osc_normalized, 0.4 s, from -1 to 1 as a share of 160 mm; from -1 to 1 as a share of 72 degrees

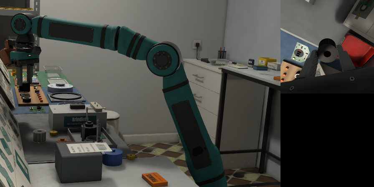R 783 -296 147, 0 0 -100, 67 74 0, 41. Base. Camera 708 1407 465, -22 -95 -20, -98 21 6

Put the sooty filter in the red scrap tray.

[0.395, 0.026, -0.196, -0.003, 0.000, -0.017, 0.43, 0.000, 0.000, 0.000]
